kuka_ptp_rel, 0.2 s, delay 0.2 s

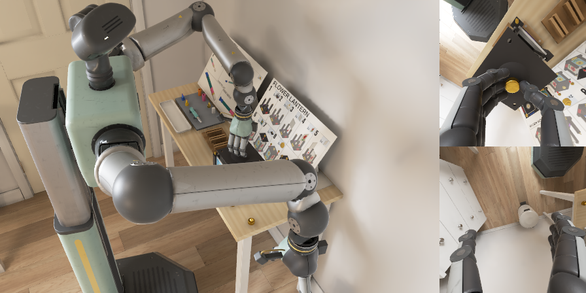R joints -5 127 -3 105 -70 33 22, 413 -530 354, 0 0 -100, 0 100 0, 126, tips 0 -75 145, 23 74 147, 0 74 147, -23 74 147. L joints 105 26 -111 109 -70 10 41, 474 90 197, -3 -4 -100, 67 74 -5, 22, tips 0 20 145, 23 -15 146, 0 -20 147, -23 -15 146. Torso joints 759. Base. Camera 135 -968 1209, 18 72 -67, 97 -24 0

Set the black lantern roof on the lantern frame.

R: PTP_REL {A1 -0.07, A2 0.00, A3 0.01, A4 -0.05, A5 0.03, A6 0.00, A7 -0.02}
L: PTP_REL {A1 -0.80, A2 0.39, A3 -0.48, A4 0.15, A5 0.43, A6 -1.02, A7 -0.33}
L: GRIP(5.7)
L: SET_thumb({thumb_x 0.0, thumb_y -1.2, thumb_z -0.7})
L: SET_index({index_x 0.0, index_y 1.0, index_z -0.5})
L: SET_middle({middle_x 0.0, middle_y 1.0, middle_z -0.5})
L: SET_ring({ring_x 0.0, ring_y 0.9, ring_z -0.5})
